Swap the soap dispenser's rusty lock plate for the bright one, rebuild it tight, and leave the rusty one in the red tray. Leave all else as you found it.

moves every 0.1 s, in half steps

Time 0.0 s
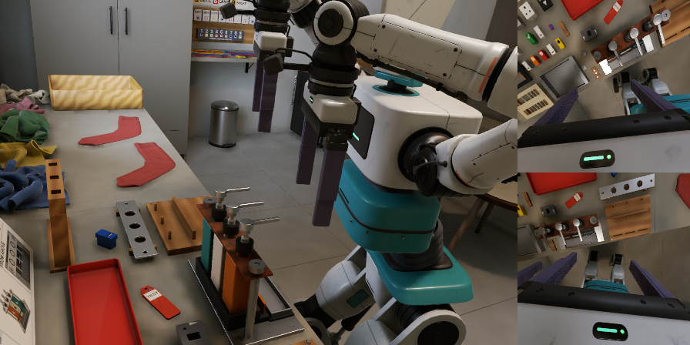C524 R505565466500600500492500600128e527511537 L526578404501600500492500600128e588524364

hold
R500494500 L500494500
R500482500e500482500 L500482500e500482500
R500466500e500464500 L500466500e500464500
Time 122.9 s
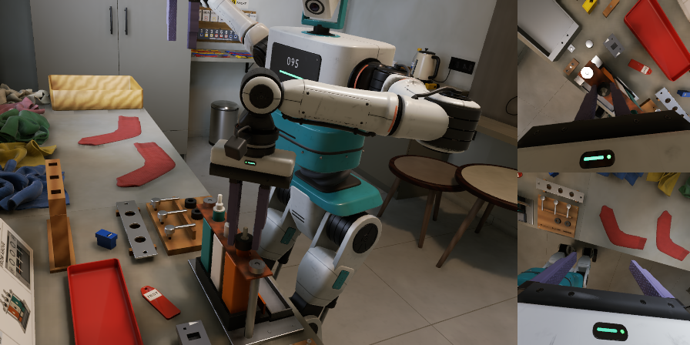C524 R448546567500600500446500584128e457510634 L502605411500600500402500521031e577544417

L500500500500410500500
L500500500500392500500
L500500500500390500500
L500500500500388500500e500492502
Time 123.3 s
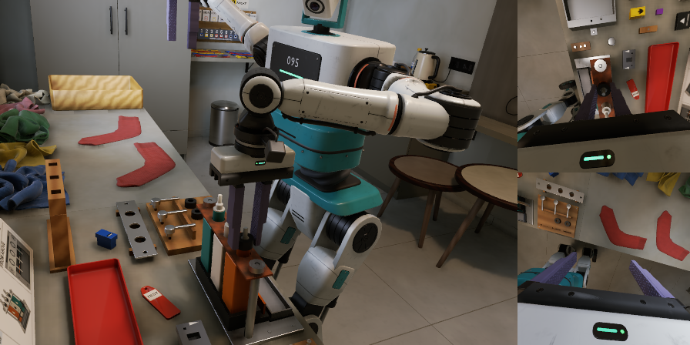C524 R448546567500600500446500584128e457510634 L502605411500600500415500447031e577543417

L500500500500388500500
L500500500500388500500
L500500500500388500500
L500500500500388502500
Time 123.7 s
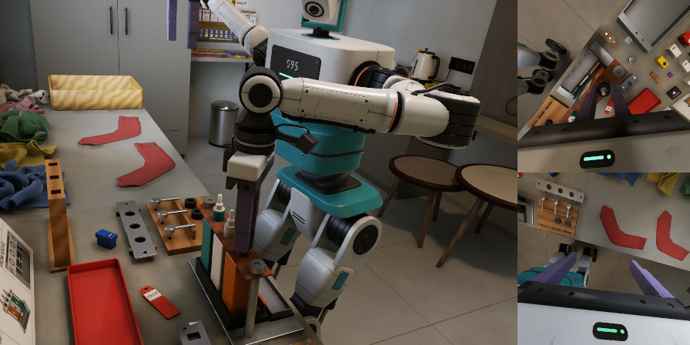C524 R448546567500600500446500584128e457511634 L502605411501600500485500401031e576542417

L500500500500388502500
L500500500502388502500
L498500500502390502500e500490500
L498500500500390502500
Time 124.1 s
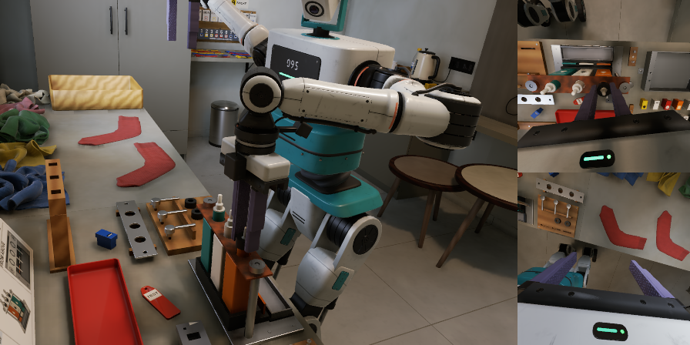C524 R448546567500600500446500584128e457511634 L502605411501600500557500418031e577541417

L498500500500388502500
L498500500500388502500
L498500500502388502500
L498500500500388502500
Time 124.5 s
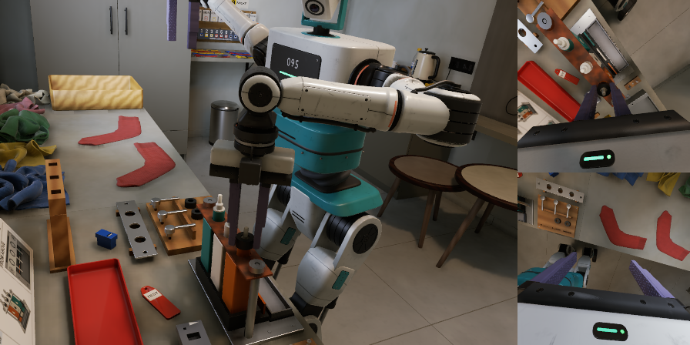C524 R448546567500600500446500584128e457511634 L502605411501600500600499499031e576541417

L498498500500388502500
L498498500500388502500e504494501
L498496500500388502500
L500494500500388500500
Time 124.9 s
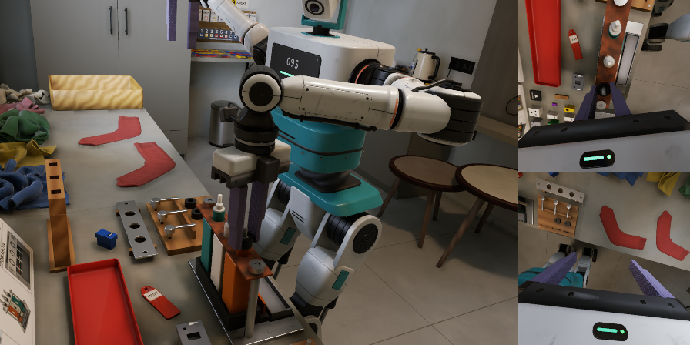C524 R448546567500600500446500584128e457511634 L502604411500600500566500575030e577541417

L500496500500396500500
L500498500500436500500
hold
hold
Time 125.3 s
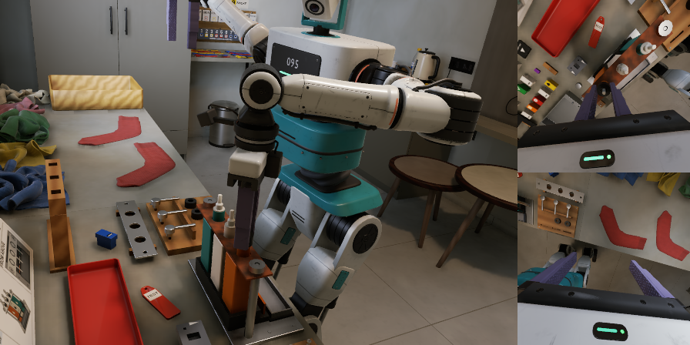C524 R448546567500600500446500584128e457511634 L502603411500600500522500598030e577541417

L500500500500500500500
hold
L500496500500502500500
L502478500500514500500
L500460500500532500500
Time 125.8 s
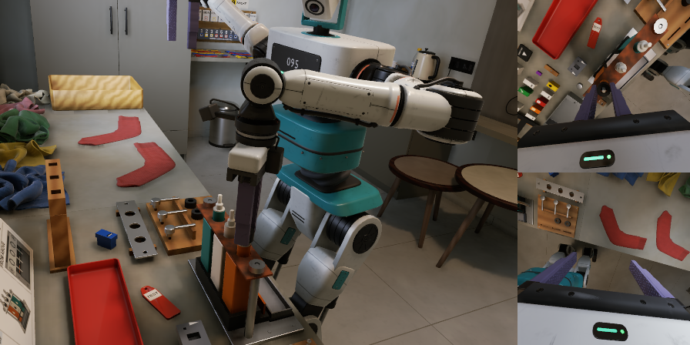C524 R448546567500600500446500584128e457511634 L502601411500600500526500597030e577540417

L500452500500562500500e494476503
L499452504500590500500
L494456515500602500500
L490468529498604500500
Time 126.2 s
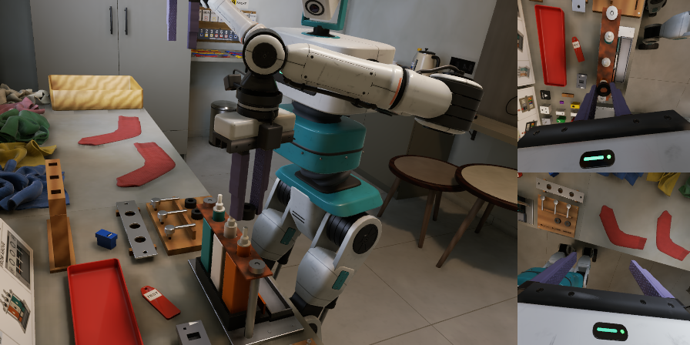C524 R448546567500600500446500584128e457511634 L501590414500600500583500556030e576536418

L485482548498604500500
L479492564500602498500
L476498571500602498500
L476502573500604500500e469492504
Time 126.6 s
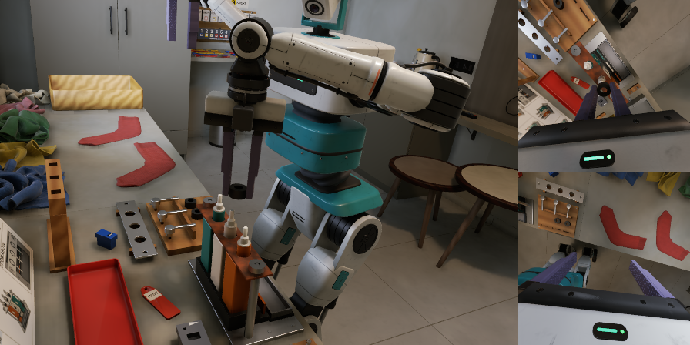C524 R448546567500600500446500584128e457511634 L497589428501600499598499480030e570536418

L476502575502604500500
L476500575502602500500
L476500575500602500500
L474500573500602500500
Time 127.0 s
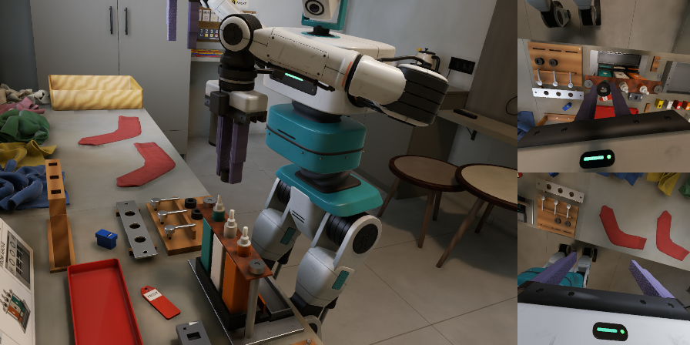C524 R448546567500600500446500584128e457511634 L492589445500600499554499416030e562535419

L474500573502602500500
L476502573502604500500e456498512
L478510570500604500500e456498514
L480520562500602500500
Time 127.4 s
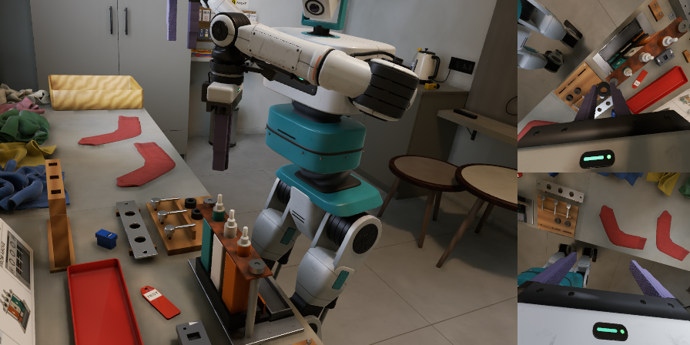C524 R448546567500600500446500584128e457511634 L486590460500600499477499403030e551534423

L483532554502602500500
L484542546502602500500
L487556539500604500500
L490566533500604500500
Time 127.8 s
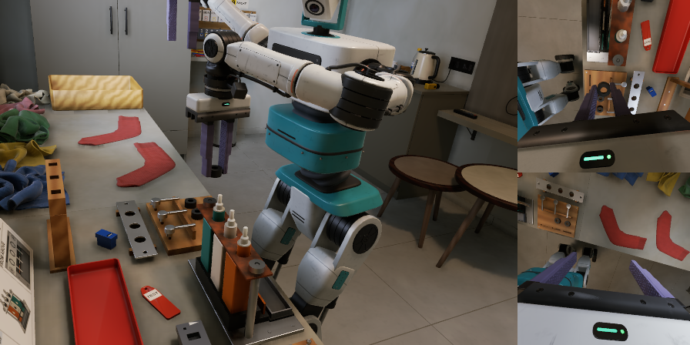C524 R448546567500600500446500584128e457511634 L483601470501600500414500448030e543540425

L490570529500604500500
L490570527500604502500e481534508
L490572529500602502500e481532509
L490574529500602500500e480534511
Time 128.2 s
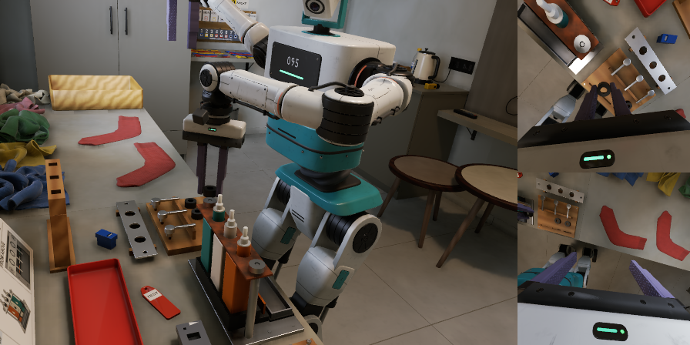C524 R448546567500600500446500584128e457510634 L481617477500600500403500525030e538548427

L490576527500604500500e480536513
L492576527500598500500e480530513
L495580522500572500500e484534512
L496576512500542500500e493538509
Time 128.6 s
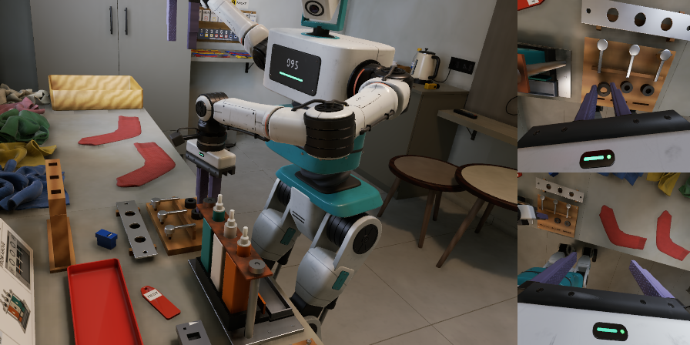C524 R448546567500600500446500584128e457511634 L480635482501600500436501577030e534556430

L497558504500520502500
L500540500
L500520500
hold
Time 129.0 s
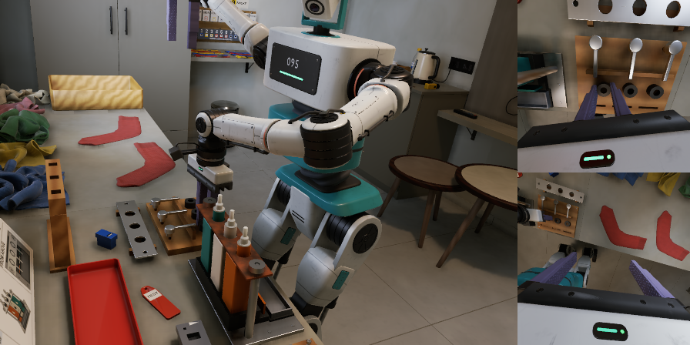C524 R448546567500600500446500584128e457511634 L480642482500600500441500581030e534561431

hold
L500500500500500500510
hold
hold
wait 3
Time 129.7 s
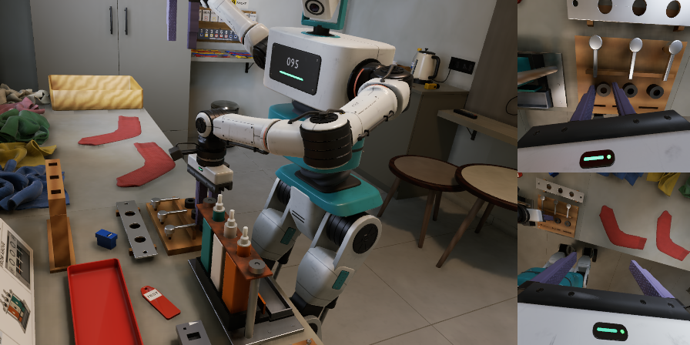C524 R448546567500600500446500584128e457511634 L480642482500600500441500581040e534561431

L498486500
L498464498
L502436488500508500500
L506410473500522498500
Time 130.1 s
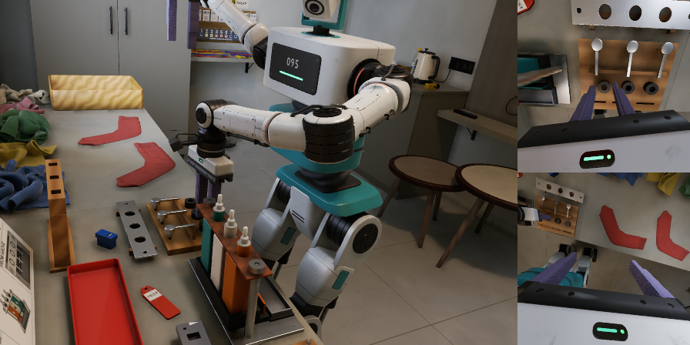C524 R448546567500600500446500584128e457511634 L480637482500600500442500581040e534557430

L508394455500538498500
L510388443500548500500
L512394429500554500500
L511408415498560498500
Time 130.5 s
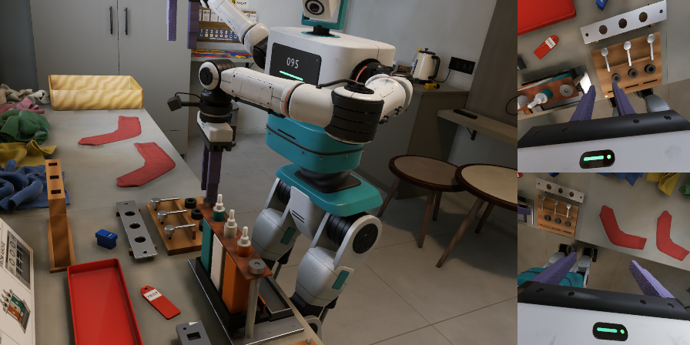C524 R448546567500600500446500584128e457511634 L482610469499600500474500597040e543545425

L512444411498560498500
L511492421500558500500
L507526445500546500500
L503536474498524500500
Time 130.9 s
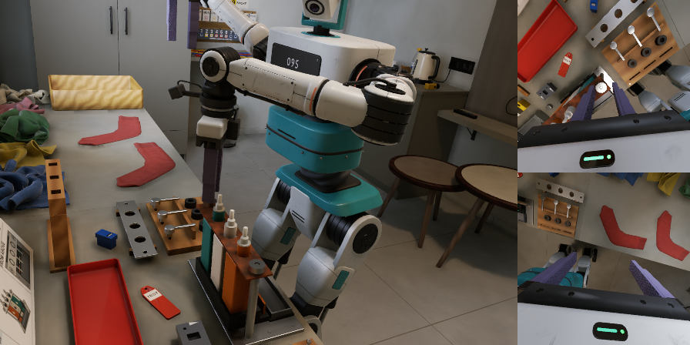C524 R448546567500600500446500584128e457511634 L484605452500600501516499599040e552545421

L501528496498508500500
hold
hold
L500500500
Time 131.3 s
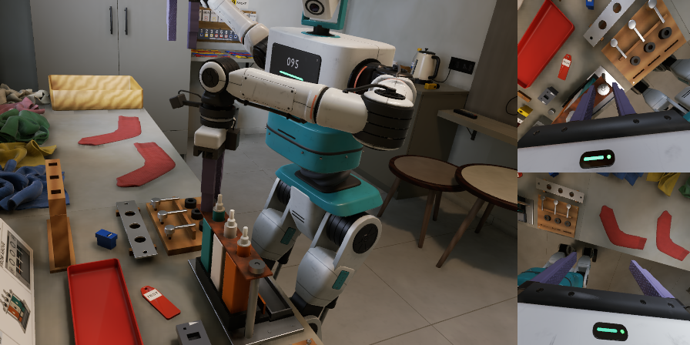C524 R448546567500600500446500584128e457511634 L484609451500600500519500598040e552546421

hold
L500500500500500500460
hold
hold
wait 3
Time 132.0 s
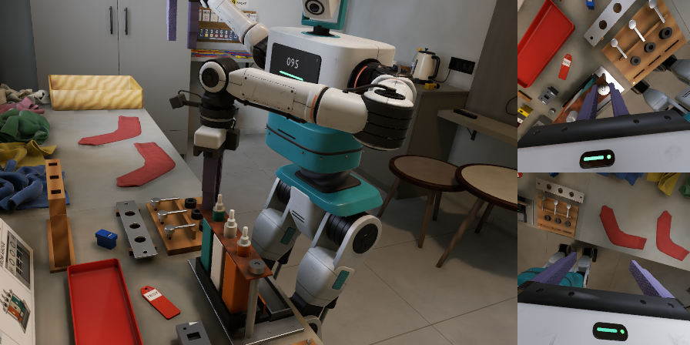C524 R448546567500600500446500584128e457511634 L484609451500600500519500598026e552546421

L500500502500474500500
L500500502500426500500
L500500502500394500500e500492500
L500500502502386500500
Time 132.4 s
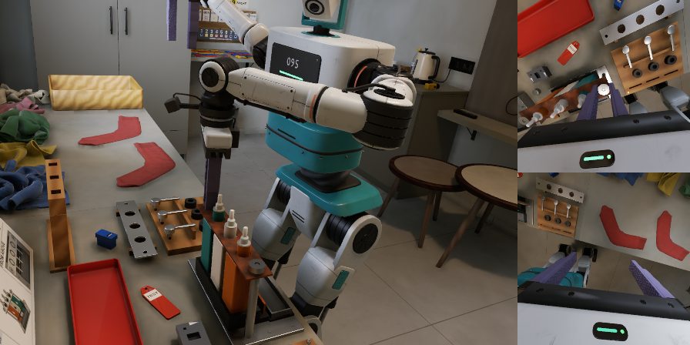C524 R448546567500600500446500584128e457510634 L484609451500600500472500596025e552545421

L498500502502384500500
L498500502502384500500
L498500502502386500500
L498500502502386502500e502492500
